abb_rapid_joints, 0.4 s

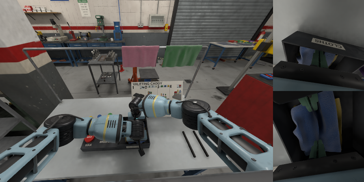R joints 80 6 -102 62 -95 73 -122, 475 -25 835, -9 -1 -100, -1 100 -1, 2. L joints 73 10 -100 97 51 -80 94, 369 -18 841, 21 0 -98, -1 100 0, 2. Torso joints 516. Base. Camera 100 -5 1454, 79 -4 -62, -5 -100 0
T_ROB_R: MoveAbsJ [80.2,5.7,-101.6,61.6,-95.5,73.4,-122.3], vmax, fine, tool0;
T_ROB_R: g_MoveTo 2.3;
T_ROB_L: MoveAbsJ [73.0,10.2,-100.1,97.0,51.0,-80.3,94.4], vmax, fine, tool0;
T_ROB_L: g_MoveTo 2.2;
Set_torso [516.0];
Set_base [0.0,0.0,0.0];

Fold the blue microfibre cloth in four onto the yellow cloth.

T_ROB_R: MoveAbsJ [81.7,7.0,-101.0,63.9,-94.9,74.8,-121.7], vmax, fine, tool0;
T_ROB_R: g_MoveTo 2.7;
T_ROB_L: MoveAbsJ [74.2,9.8,-98.7,97.9,52.4,-82.1,94.4], vmax, fine, tool0;
T_ROB_L: g_MoveTo 3.1;
Set_base [0.0,0.1,0.0];
